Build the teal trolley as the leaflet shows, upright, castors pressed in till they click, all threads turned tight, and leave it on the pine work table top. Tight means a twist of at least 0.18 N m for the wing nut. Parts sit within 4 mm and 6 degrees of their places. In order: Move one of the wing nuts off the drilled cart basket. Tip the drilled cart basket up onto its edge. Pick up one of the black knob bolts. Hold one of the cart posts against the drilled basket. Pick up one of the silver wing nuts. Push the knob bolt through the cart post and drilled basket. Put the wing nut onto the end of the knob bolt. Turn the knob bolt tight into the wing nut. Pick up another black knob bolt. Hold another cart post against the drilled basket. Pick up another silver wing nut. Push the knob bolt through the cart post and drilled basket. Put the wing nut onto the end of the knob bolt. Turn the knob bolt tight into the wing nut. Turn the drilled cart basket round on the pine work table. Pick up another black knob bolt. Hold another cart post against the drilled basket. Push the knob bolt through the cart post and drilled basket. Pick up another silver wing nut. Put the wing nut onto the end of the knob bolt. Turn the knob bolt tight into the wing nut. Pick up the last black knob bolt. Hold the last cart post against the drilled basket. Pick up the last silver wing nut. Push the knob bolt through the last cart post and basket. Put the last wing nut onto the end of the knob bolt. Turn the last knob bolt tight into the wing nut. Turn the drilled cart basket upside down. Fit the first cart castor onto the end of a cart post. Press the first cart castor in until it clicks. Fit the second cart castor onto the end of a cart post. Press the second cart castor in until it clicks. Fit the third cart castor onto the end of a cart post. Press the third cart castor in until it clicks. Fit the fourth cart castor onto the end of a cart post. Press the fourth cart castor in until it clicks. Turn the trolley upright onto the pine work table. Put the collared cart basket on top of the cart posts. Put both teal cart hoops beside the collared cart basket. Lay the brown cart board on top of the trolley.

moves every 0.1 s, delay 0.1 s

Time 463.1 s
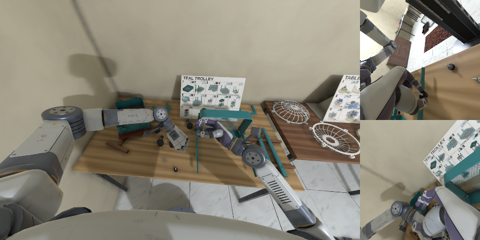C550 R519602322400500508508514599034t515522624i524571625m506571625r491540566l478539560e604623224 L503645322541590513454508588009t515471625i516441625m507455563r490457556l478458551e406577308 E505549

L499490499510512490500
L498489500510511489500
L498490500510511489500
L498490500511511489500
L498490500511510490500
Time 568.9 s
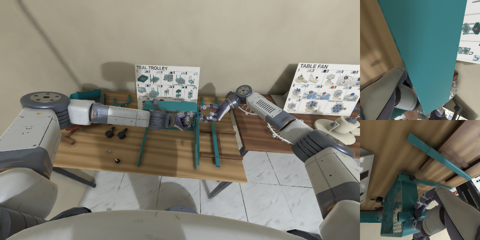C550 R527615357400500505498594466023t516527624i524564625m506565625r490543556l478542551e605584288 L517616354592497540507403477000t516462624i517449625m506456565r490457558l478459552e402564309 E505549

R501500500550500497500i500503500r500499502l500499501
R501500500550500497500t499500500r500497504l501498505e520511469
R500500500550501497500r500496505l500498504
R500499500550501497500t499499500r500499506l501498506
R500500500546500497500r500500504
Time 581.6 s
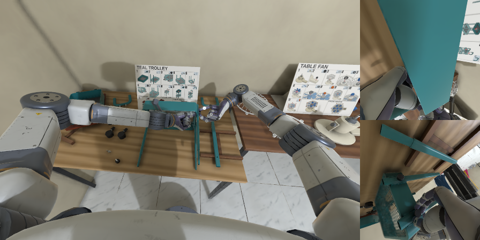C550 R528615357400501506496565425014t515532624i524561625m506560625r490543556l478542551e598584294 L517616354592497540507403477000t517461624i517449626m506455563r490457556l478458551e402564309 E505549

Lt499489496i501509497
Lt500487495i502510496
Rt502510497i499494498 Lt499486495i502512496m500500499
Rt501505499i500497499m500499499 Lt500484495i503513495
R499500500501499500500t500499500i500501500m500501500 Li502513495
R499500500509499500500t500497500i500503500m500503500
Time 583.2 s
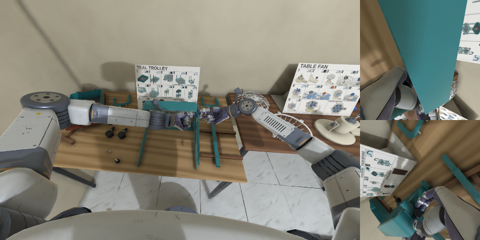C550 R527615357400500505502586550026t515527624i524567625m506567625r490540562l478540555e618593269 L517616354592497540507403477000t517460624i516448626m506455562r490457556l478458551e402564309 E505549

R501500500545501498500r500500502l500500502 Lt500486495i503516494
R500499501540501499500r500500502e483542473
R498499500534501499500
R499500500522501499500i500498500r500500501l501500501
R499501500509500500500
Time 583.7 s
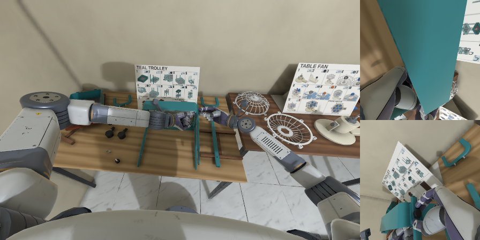C550 R527615357400501505505534594026t515527624i523568625m507567625r490540565l478540558e612607258 L516616354592497540507403477000t517460624i518448626m506455562r490457556l478458551e402564309 E505549

Rl500500501
hold
Rt500501500i501499500m500498500r500500501l500499501
Rt500505500i500495500m500495500
Rm500495500
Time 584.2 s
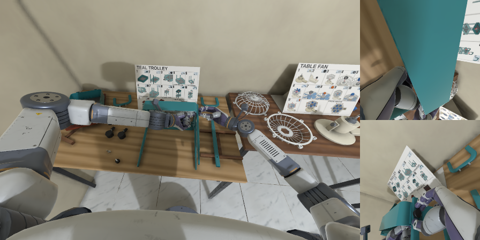C550 R528615357400500506506526596023t515528624i524566625m507565625r490540566l478539559e610611256 L516616354592497540507403477000t517460624i518448626m506455562r490457556l478458551e402564309 E505549

Rt500505500i500495500m500495500
Rt500505500i500495500m500494500
Rt500501500i500499500m500499500
Rt501506498i499498499m499498498r500500499
Rt501510496i499496498m499496497r500500497l501501498
Rt501512496i499495498m499494497 Lt501486495
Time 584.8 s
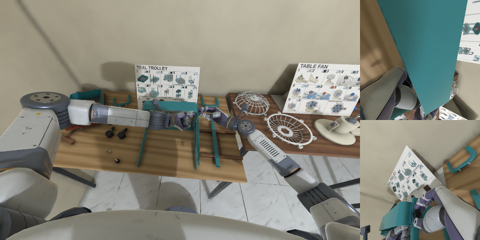C550 R528615357400500506506526596017t515531625i524562626m507562626r490540566l478539560e610611256 L516616354592497540507403477000t517460624i518448626m506455562r490457556l478458551e402564309 E505549

Ri499494498r500500497l501501497
Rr500500497
Rr500500497l500500498
Rr500500497l500500498
R499500500493500501500
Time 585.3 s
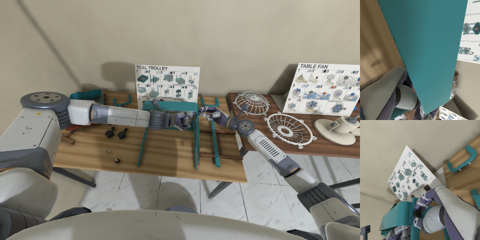C550 R527615357400500506506526596015t515532624i524562625m506561625r490540561l479540555e610611256 L517616354592497540507403477000t517460624i518448626m506455562r490457556l478458551e402564309 E505549

R498500500481499501500r500501497l500501498
R499500500469499501500
R499500499460500502500r500501498l500501498
R499500499456500502500
R499500500454499502500r500501498l500501498
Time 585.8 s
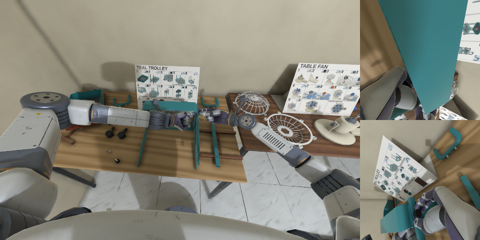C550 R527615357400500506504563577014t514532624i524561625m506561625r490541558l478541553e617598264 L516616354592497540507403477000t517460624i518448626m506455562r490457556l478458551e402564309 E505549

R499500500453499502500
R499500500453499502500
R500500500452499503500r499502499
R500500500452500503500
R499500500453499502500 Lt501488496i501513495
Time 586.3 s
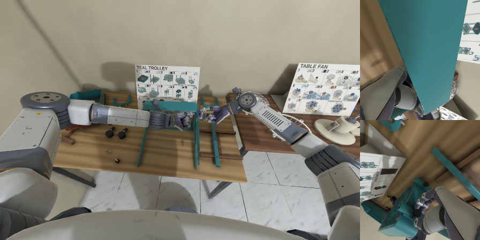C550 R527615357400500506500600501014t514532624i524561625m506561625r490542556l478542551e612588279 L517616354592497540507403477000t517461624i518448626m506455562r490457556l478458551e402564309 E505549

R499500500453499502500 Lt501490497i501512496
R499499499457500503500 Lt501488496i501513495
R499499499465500503500 Lt501486495i502514494
R499499499477499502500e480496515
R499499500490499501500
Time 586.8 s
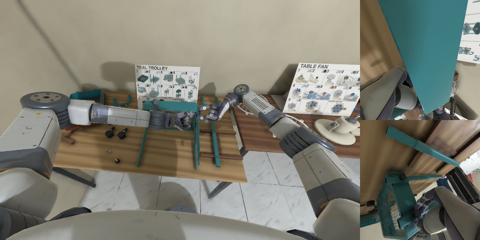C550 R527615357400500506496569428014t514532624i524561625m506561624r490543556l478542551e597586293 L517616354592497540507403477000t518462625i518449625m506455562r490457556l478458551e402564308 E505549

Rt503511497m501497499 Li500514494
hold
R499500499 Li498516493
Rt501506499i499497500m500498500
Rt499500500i500499500m499500500 Li494517492
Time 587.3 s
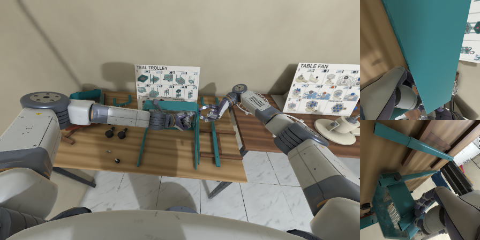C550 R527614357400500505496562422014t514531624i524561625m507560624r490543556l478542551e594584295 L517616353592497540507403477000t521462625i525449626m506455562r490457556l478458551e402564309 E505549

R499500499500500500500t499498500i500502500m499502500
Rt500497500i500505500m499505500 Lt499485494
Ri500504500 Li498516493
hold
Lt502490497i499510496
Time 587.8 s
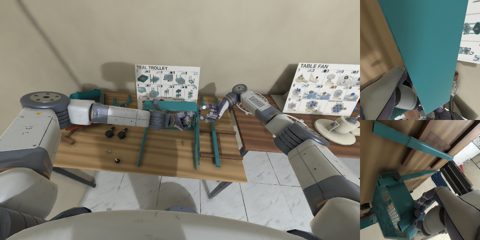C550 R527614357400500505496562422021t514528624i524565625m505563624r490543556l478542551e594584295 L517616354592497540507403477000t518461624i519449626m506455562r490457556l478458551e402564309 E505549

Rm501503501 Lt504488496
R500500500507501500500 Lt503486495i502512495
R500500500518500499500m501503501 Lt503485495i502514495
R500500500531500498500
R500500500541500498500m500503501
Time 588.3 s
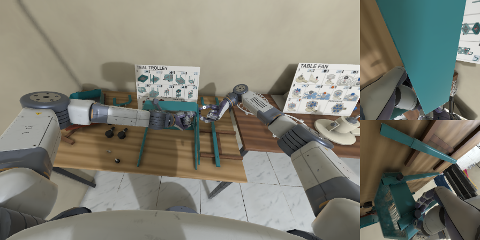C550 R527615357400500505497571430023t514527624i524566625m506564624r490543556l478542551e598585293 L517616354592497540507403477000t517461624i516448626m506455562r490457556l478458551e402564309 E505549

R500500500546500498500
R500499500548501498500e530506469
R501500500548501497500i500501500r500498504l501498502
R501500499548500497500t501499500r500499503l500499503
R501500499549500497500r500498507l501498506
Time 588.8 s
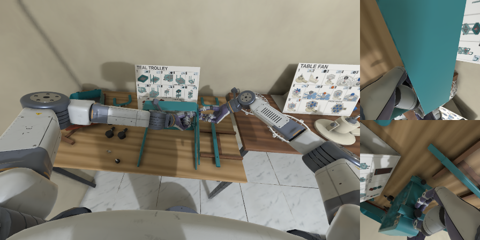C550 R527615357400500505500600507024t514527624i524566625m506567625r490543556l478541551e613588278 L517616354592497540507403477000t517461624i517449626m506455562r490457556l478458551e402564309 E505549

R501500500548501498500r500500504l500500504
R501500500546501498500i500501500r500500504l500500502
R500500500544501498500r500500502l500500502
R499499500541500499500r500500502e482540474
R498499500536500499500i500498500
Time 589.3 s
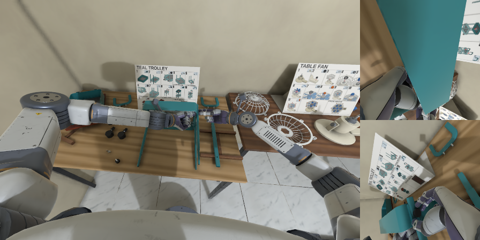C550 R527615357400501505505557582027t515526624i524569626m506567625r490541563l478540557e616600262 L516616354592497540507403477000t517461624i517449626m506455562r490457556l478458551e402564309 E505549

R498502500527501499500r500499501l501500501
R499502500514501500500i500499500
R499501500r500499501
Rl500499501
hold
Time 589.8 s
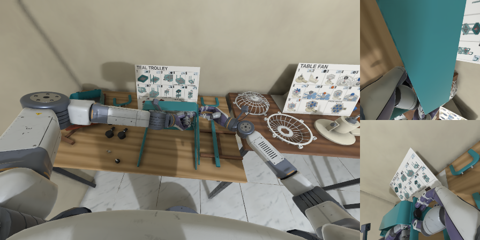C550 R528615357400500506506520598026t515527624i524567625m506567625r490540565l479539559e607614254 L516616354592497540507403477000t517461624i517449626m506455562r490457556l478458551e402564309 E505549

Rt500505500i500495500m500495500
R499501500 Lt501485495
Ri500495500m500495500
Rt500505500i500495500m500495500
Ri500499500m500500499
Rt501503499i499499499m500499499
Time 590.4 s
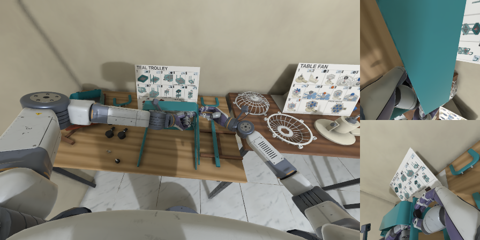C550 R528615357400500506506520598017t515530625i524562626m506562626r490540566l478539560e607615254 L516616354592497540507403477000t517461625i517449626m506455562r490457556l478458551e402564309 E505549

Rt501508497i499497498m500497498r500500498l501501498
Rt501511496i499494498m500493498r500500497
Rl501501497
Rr500500497
Rm499495498r500500497l501500498
Rl500500498
R499500500497499500500r500500497l500500498
R498500500486499501500
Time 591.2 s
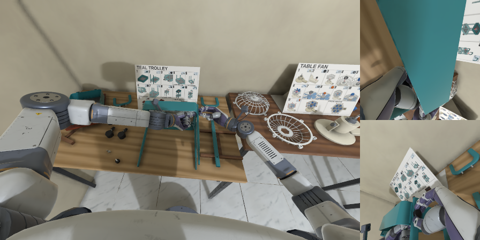C550 R527615357400500506506520598015t515532624i524561625m506562625r490540561l479540555e607615255 L516616354592497540507403477000t517461625i517449626m506455562r490457556l478458551e402564309 E505549

R498500500474500502500r500501497l500501498
R499501499465500502500
R499501499460499502500
R499501500456499502500t503510498r500501499l500501498
R499501500454499502500
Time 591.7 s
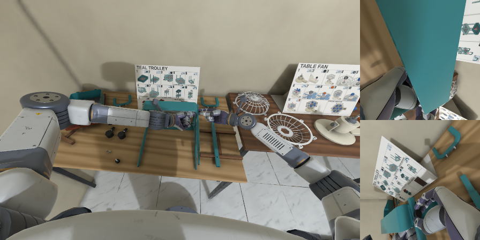C550 R527615357400499506504564577014t513532624i524560625m506562625r490541557l478541553e617599264 L516616354592497540507403477000t517461625i517449626m506455562r490457556l478458551e402564309 E505549

R499501500451499502500
R499500500451499502500r500501499
R499500499451499502500
R499500499451499503500
R499500499452499503500
